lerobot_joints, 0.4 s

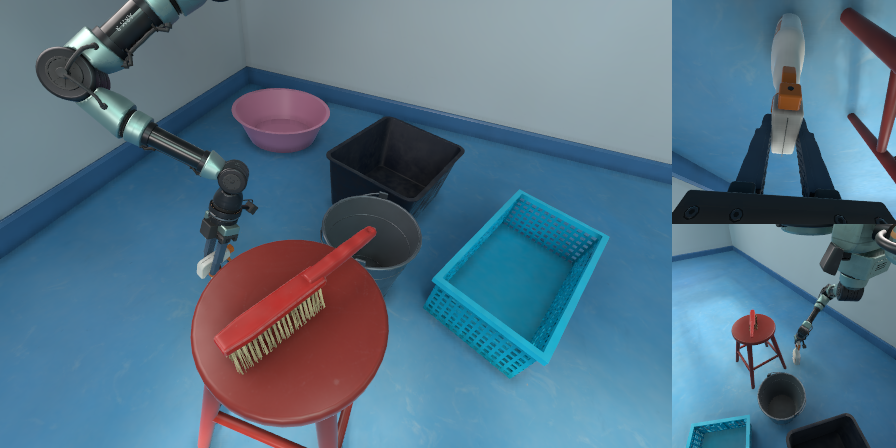R joints 129 64 -147 115 -163 78 -43, 110 -249 241, -18 -37 -91, 91 -42 -1, 24. Torso joints 165. Camera 484 -605 882, -15 68 -71, 95 31 9
{"j1.pos": 129.0, "j2.pos": 64.1, "j3.pos": -146.5, "j4.pos": 115.5, "j5.pos": -163.5, "j6.pos": 78.3, "j7.pos": -42.5, "grip.pos": 30, "t1.pos": 164.8}

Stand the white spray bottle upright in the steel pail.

{"j1.pos": 129.5, "j2.pos": 65.6, "j3.pos": -146.5, "j4.pos": 118.1, "j5.pos": -163.4, "j6.pos": 79.1, "j7.pos": -42.0, "grip.pos": 0, "t1.pos": 164.7}
